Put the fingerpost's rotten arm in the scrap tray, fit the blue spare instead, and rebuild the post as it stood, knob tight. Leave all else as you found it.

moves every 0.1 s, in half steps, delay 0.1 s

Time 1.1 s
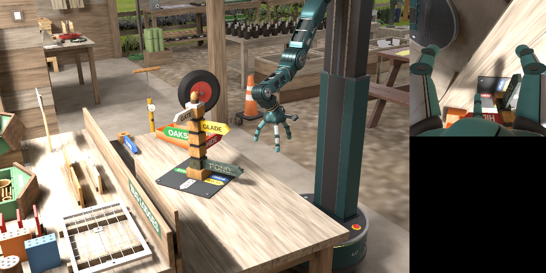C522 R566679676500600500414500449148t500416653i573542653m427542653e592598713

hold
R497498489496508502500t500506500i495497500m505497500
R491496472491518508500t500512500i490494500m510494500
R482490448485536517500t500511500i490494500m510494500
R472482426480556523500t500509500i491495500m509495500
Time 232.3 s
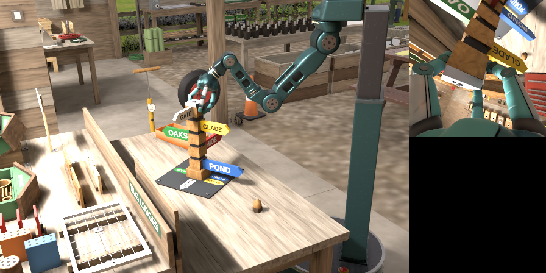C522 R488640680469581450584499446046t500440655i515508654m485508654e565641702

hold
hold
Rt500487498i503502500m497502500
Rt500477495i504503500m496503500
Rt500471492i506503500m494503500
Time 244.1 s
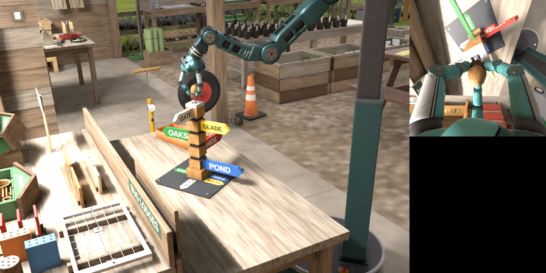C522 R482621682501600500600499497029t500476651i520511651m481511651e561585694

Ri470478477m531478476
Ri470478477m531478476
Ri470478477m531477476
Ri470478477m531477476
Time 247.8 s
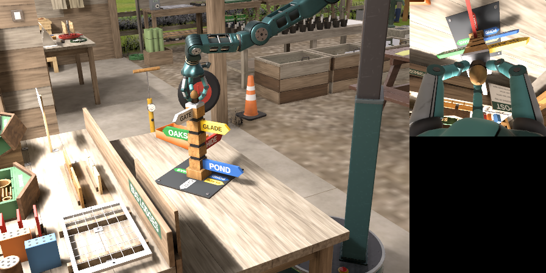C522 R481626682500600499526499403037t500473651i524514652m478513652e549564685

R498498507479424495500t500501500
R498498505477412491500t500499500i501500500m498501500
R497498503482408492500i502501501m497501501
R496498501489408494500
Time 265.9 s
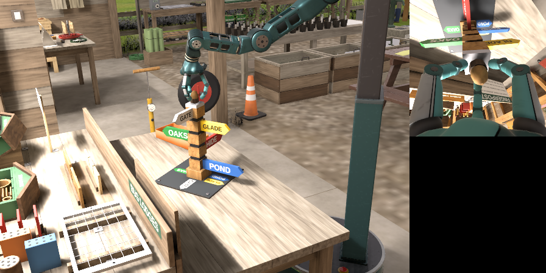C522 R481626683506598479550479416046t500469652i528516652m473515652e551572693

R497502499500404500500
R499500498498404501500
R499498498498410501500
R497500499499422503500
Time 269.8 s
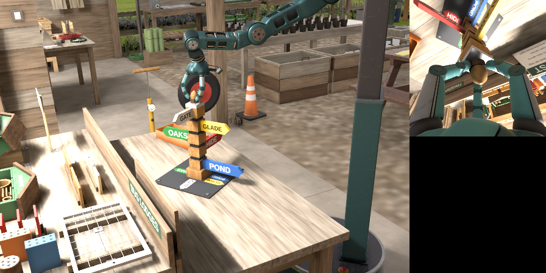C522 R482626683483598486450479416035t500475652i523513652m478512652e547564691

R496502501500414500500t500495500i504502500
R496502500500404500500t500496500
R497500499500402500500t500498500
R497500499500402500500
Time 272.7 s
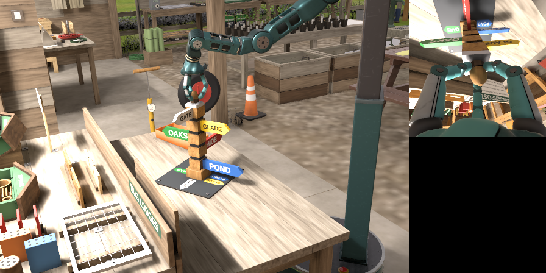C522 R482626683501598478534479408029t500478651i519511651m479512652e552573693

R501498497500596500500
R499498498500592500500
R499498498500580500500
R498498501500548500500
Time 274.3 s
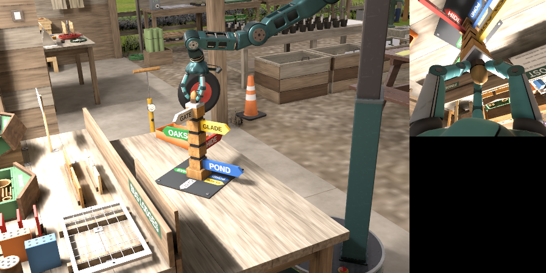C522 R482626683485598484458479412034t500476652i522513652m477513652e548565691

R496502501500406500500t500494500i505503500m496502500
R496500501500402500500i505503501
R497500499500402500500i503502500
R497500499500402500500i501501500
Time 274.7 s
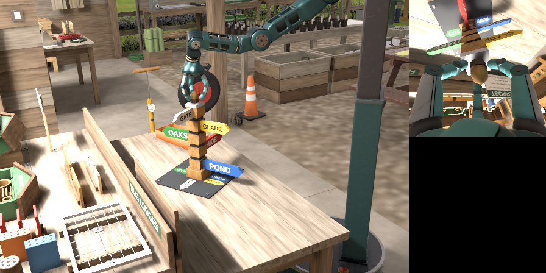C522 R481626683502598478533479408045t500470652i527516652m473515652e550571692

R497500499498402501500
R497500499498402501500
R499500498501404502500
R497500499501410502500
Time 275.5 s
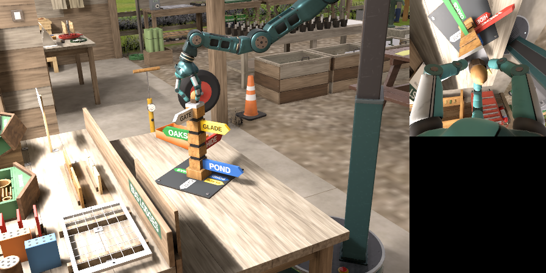C522 R481626682521598493598479498046t500469652i528516652m473515652e551573696

hold
Rt500501500i498499500m502499500
Rt500507500i493496500m504498500
R500500500500502500500t500509500i492495500
Rt500504500i496498500m504498500
R500500500500502500500t500503500i499500500m504498500
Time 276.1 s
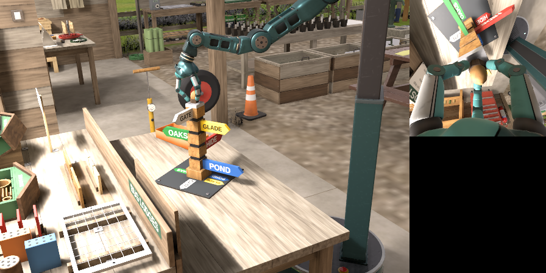C522 R481626682521598493598479498039t500473652i524514652m476514652e551573696

R500500500500504500500t500499500
R500500500500510500500t500504499i493496497m505497498
R501500502500538500500t500514494i480488490m517490491
R501500504500568500500t500524488i470483481m528484482
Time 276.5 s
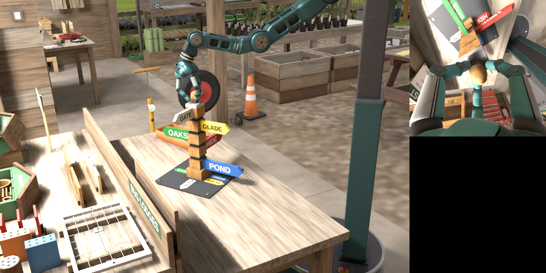C522 R481626682521598492598479495034t500475652i523513653m478513653e551573696

R501500504500586500500t500525486i469482479m530483480
R503500503500594500500
R503500503500596500500t500527485i468481478m531482478
R503500503502598499500i468481477m532481477
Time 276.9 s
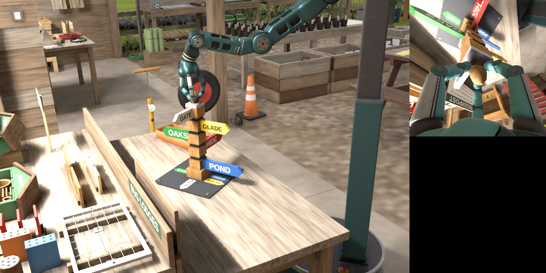C522 R481626683514598483582479447029t500478651i520511651m480511651e552575694

R503500501502598499500i467481477
R503500501500598500500i468481477
R503500501500598500500i468481478m531481478
R503500501500596500500
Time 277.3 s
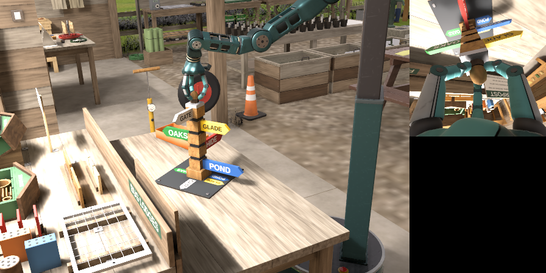C522 R482626683497598478517479404028t500478651i519511651m480511651e551571692

R503500501500590500500
R503498501500580500500
R501498502500548500500i469481478m531482478
R501498502500516500500
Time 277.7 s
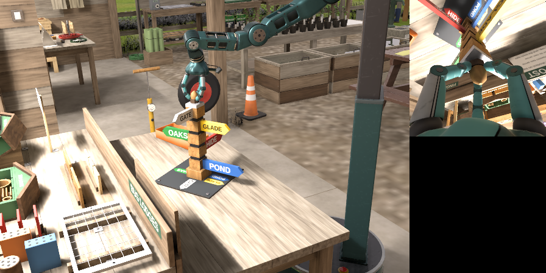C522 R482626682484598485453479414028t500478651i519511651m480511651e547564690

Ri469481479m530482479
hold
Rt500520490i476485486m524485485
Rt500507497i491495496m509495496
R499500503500498500500t500499500i501500500m499500500
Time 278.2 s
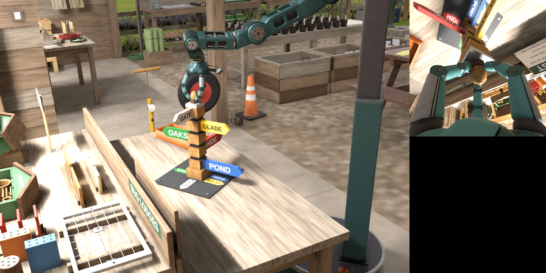C522 R482626682483598486447479418029t500478651i519511651m480511651e547563690

R499500503500494500500t500499500
R499500503498488501500t500499500i501500500m499501500
R499500503498462501500t500498500i501500500m499501500
R497500503500432500500t500495500i503502500m496502500
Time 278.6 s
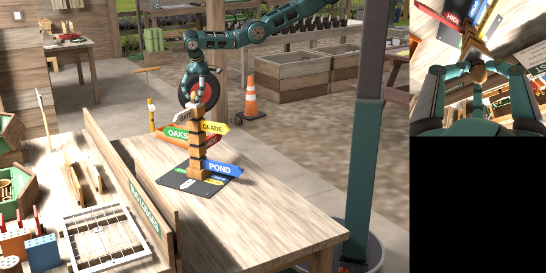C522 R482626683484598486449480416033t500476652i522513652m479512652e547563691

R496500501500414500500t500494500i504502500m496503500
R496500501500406500500i504502500
R498500501501402502500m497501500
R497500499499402503500t500499501m498501501
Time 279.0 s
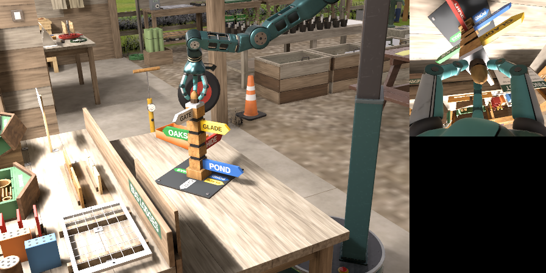C522 R482626683496598479506479402043t500470652i526515652m475515652e550569692

R497502499498402501500
R497500499500402500500
R497500499500402500500
R497500497500404500500
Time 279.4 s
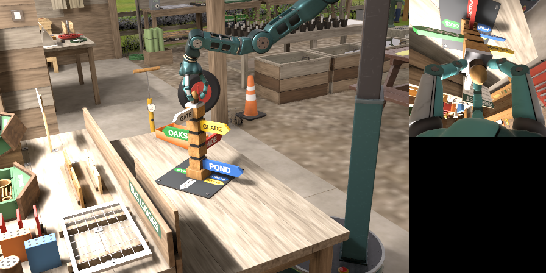C522 R481626683511597481570479432046t500469653i527516652m473516653e552574694

R497500499501410502500
R497500499501422502500
R500500500498452501500
hold
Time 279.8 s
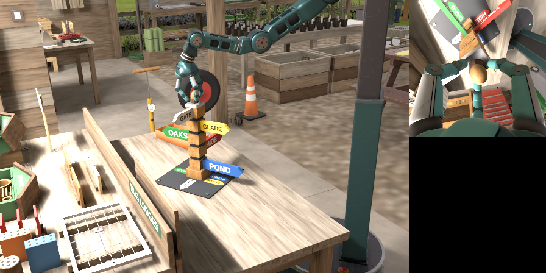C522 R481626682520598492597479490046t500469653i527516652m473516653e551573696

R501500502500498500500
hold
Rt500504500i498499501m503498500
Rt500506500i493496501m505497500
R500500500500502500500t500506500i496498500
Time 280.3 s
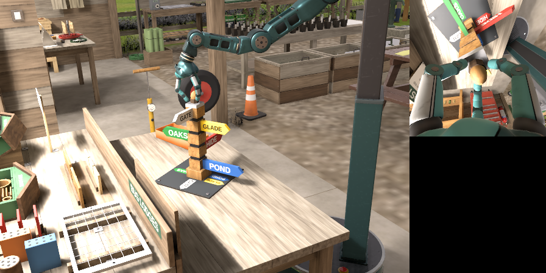C522 R481626683521598493598479498045t500469653i527515652m473516653e551573696

Rt500506500i495497500m505497500
R500500500500502500500t500501499i498499499m502499499
R500500500500504500500t500508496i489493495m510494495
R503500501500510500500t500515493i480489490m519489490
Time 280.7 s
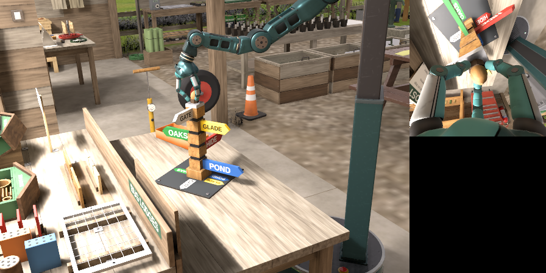C522 R481626682521598493598479497034t500475653i522513653m478513653e551573696

R503498501500538500500t500519491i476486486m523487487
R503498503500570500500t500521490i474485484m525485485
R503498503500588500500
R503498503500596500500i473484483m526485484
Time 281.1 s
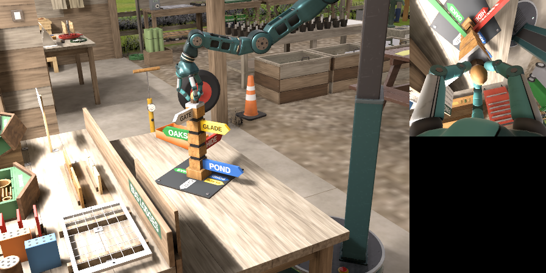C522 R481626683518598487593479469029t500477651i520511652m480512651e552574695

R505498502500600500500t500523488i471483481m528483482
R505498502500600500500t500526486i468481477m531482478
R504498500500600500500t500527485i467481476m532481477
R504498500500600500500t500526486i467481477
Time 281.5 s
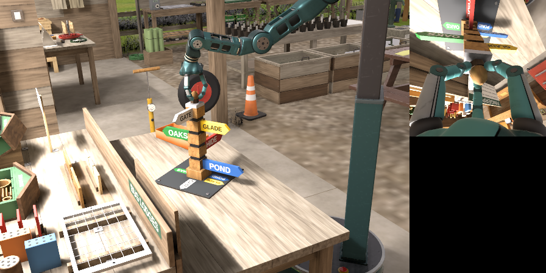C522 R481626683506598479556479420029t500477651i520511651m480511651e552573693

R504498499500600500500m531482478
R504498499500600500500
R504498499500594500500
R502498499500580500500
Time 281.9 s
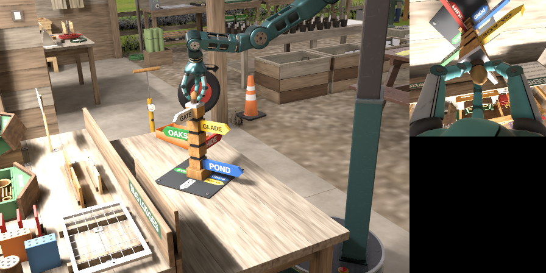C522 R482626683489598481477479405029t500478651i519511651m480511651e549567691

R502496499500548500500
R501496502501518502500
Rt500520490i474484484m525485485
Rt500517492i477486487m521487488
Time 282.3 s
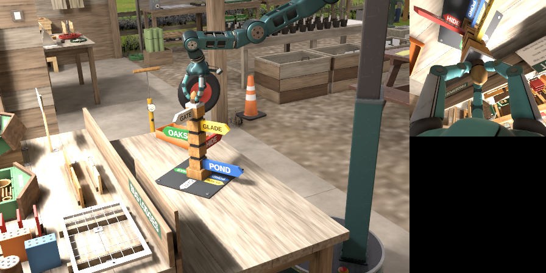C522 R482626683483598487443479421028t500478651i519511651m480511651e547563690

hold
Rm522487487
Rt500509496i488492494m512493494
R500498500500498500500t500501500i499500500m501500500
R500498500500496500500t500499500i501500500m499500500
R500498500500494500500t500499500i501501500m499501500
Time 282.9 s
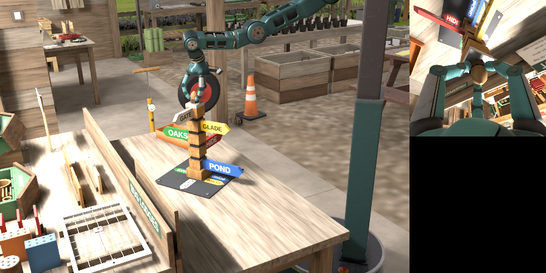C522 R482626683483598487443479420031t500477652i520512652m480512652e546562690

R498500501500476500500t500498499i501501499m499501499
R498500501500446500500t500497499i501501499m498501499
R498502501500420500500t500495500i504503500m496503500
R497500503498408501500
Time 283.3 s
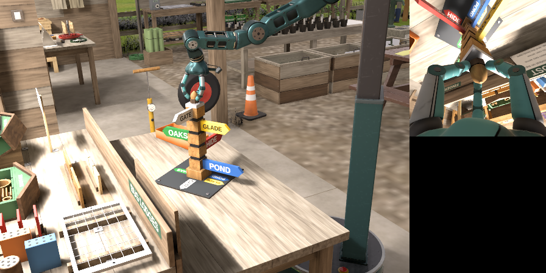C522 R482626683486598483461479410035t500474651i523513652m478513651e547565691

R497500503500402500500t500497501m496502501
R498500501501400502500t500498501
R497500499500400500500
R497502499500400500500
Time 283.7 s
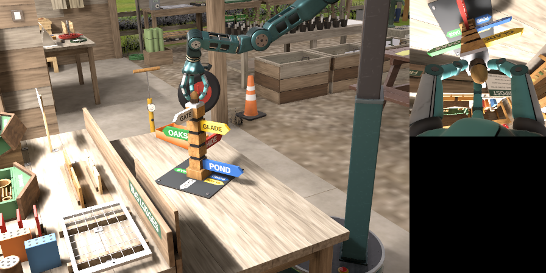C522 R481626683500598478530479407044t500470652i526515652m474515652e551572692

R497500499500400500500
R499500498500400500500
R497498499499404503500
R497500499498410501500
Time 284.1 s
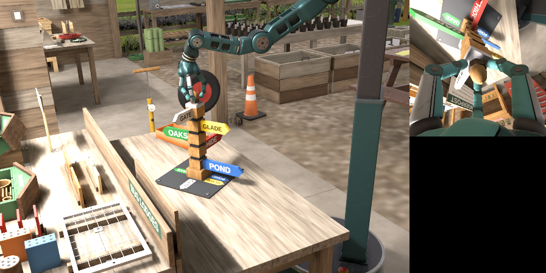C522 R481626683516597484585479453045t500469652i526515652m473516652e552574695

R499500498500434500500
R498500501501470502500
hold
R501500502500500500500
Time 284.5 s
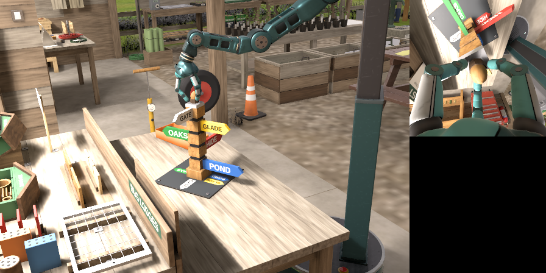C522 R481626682521598493598479497045t500469652i526515652m473516652e551573696

hold
hold
Rt500505500i497498500m504498500
hold
R502500499500502500500t500505500i496498500m504498500
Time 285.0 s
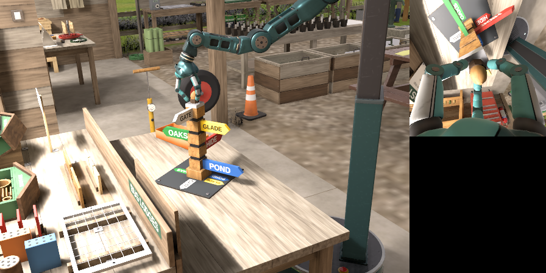C522 R481626683521598493598479498042t500472652i525515652m474515652e551573696

R502500499500504500500t500505500i496498500m504498500
R500500500500504500500t500504500m504498500
R500500500500510500500t500499500i496498500m504498500
R503500501500538500500t500511495i487493494m514492493
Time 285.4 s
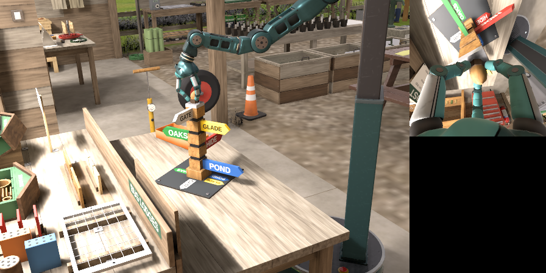C522 R481626683520598493598479495034t500475653i522513652m478513653e551573696

R503500503500568500500t500522489i475485485m526485484
R503500503500586500500t500527486i470482479m532482478
R503498501500594500500t500525487i472484481m531482479
R503498501500600500500i473485482
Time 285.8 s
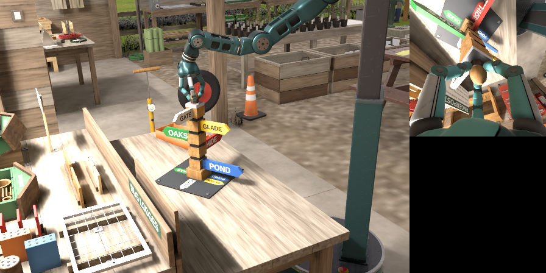C522 R481626683514598483582479447028t500478651i518511650m480512652e552575695

R503498501500600500500t500523488i474485484m530482480
R503498501500600500500m529483480
R502498499500600500500
R502498499498600501500t500522488i475486484
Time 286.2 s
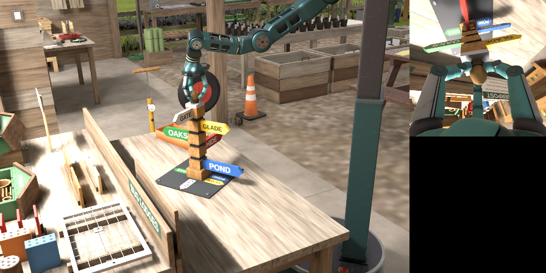C522 R482626683499598478523479405028t500478651i518511650m480512652e551572692

R502498499498598501500
R502498499500592500500
R500498500500580500500t500523488i474485483m530482479
R500498500500548500500
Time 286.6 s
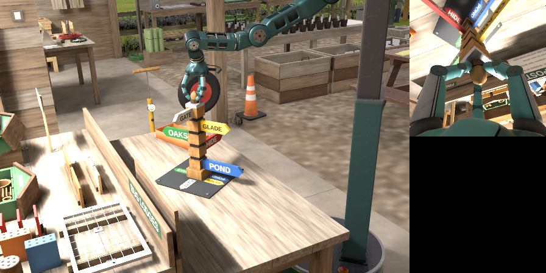C522 R482626683486598483463479410028t500478651i518511650m480512652e548566691

R499498503500518500500
hold
hold
Rt500518491i480489488m524486485
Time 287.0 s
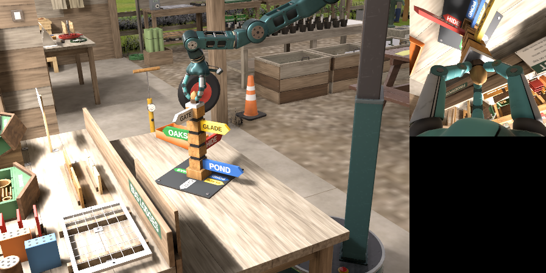C522 R482626682483598487443480420028t500478651i518511650m480512652e546562690

R499498503499498503500t500506498i493496497m509495496
R499498503499494503500t500499500i501500500m499500500
R499498503501488502500t500499500
R497498503500462500500t500499500i501501500m499501500
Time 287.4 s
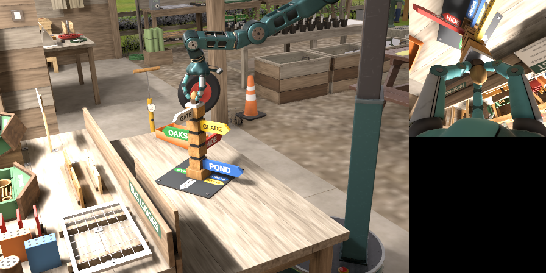C522 R482626683483598486446479419032t500476652i520512651m478513652e547563691

R496500501500432500500t500498500i501500500m498501500
R494500502500412500500t500495500i504502500m495503500
R496502501500402500500t500494500i505503500
R496500501500400500500i505503501
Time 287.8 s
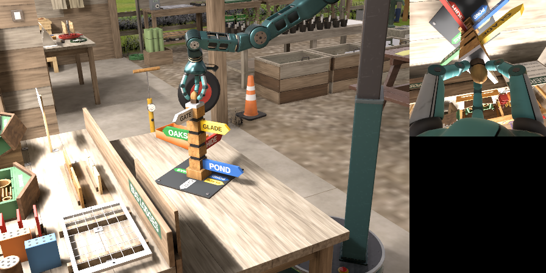C522 R482626683491598480485479403036t500474652i522513651m476514652e549568691

R497500499500400500500
R497500499500400500500
R497500499498402501500
R499502498498402501500
